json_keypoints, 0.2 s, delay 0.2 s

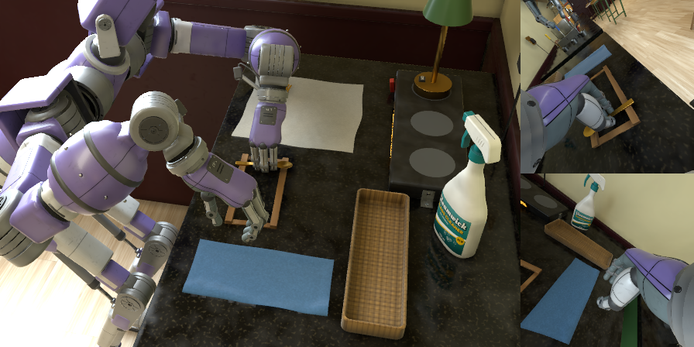R 498 -376 182, 0 0 -100, 100 2 0, 38, tips 15 21 124, 21 73 125, 4 73 125, -12 74 122. L 460 -42 19, 0 0 -100, -9 100 0, 5, tips 15 -33 125, 21 -54 126, 4 -53 126, -13 -51 122. Base. Camera 710 -1048 909, -18 73 -66, 97 24 0
{"right": {"points": [497.5, -376.2, 302.4, 469.0, -376.3, 182.3, 526.6, -375.2, 182.4], "thumb": [14.7, 20.5, 124.1], "index": [21.0, 73.2, 125.0], "middle": [4.1, 73.0, 124.9], "ring": [-12.4, 74.2, 121.7]}, "left": {"points": [459.7, -41.9, 138.9, 458.7, -29.3, 18.9, 460.9, -54.5, 18.9], "thumb": [15.1, -33.2, 124.6], "index": [20.7, -53.9, 125.8], "middle": [3.5, -53.0, 125.5], "ring": [-12.8, -51.1, 121.9]}, "base": [0.0, 0.0, 0.000]}

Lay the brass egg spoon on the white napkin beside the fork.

{"right": {"points": [497.5, -376.1, 302.4, 469.3, -376.2, 182.3, 526.4, -375.1, 182.4], "thumb": [14.6, 20.8, 124.3], "index": [20.9, 73.2, 124.7], "middle": [4.1, 72.4, 124.2], "ring": [-12.4, 74.1, 121.7]}, "left": {"points": [459.7, -41.8, 155.2, 458.9, -31.6, 35.2, 460.7, -52.1, 35.2], "thumb": [15.6, -47.2, 120.1], "index": [20.0, -46.6, 122.4], "middle": [4.3, -49.3, 123.3], "ring": [-12.0, -47.8, 121.2]}}
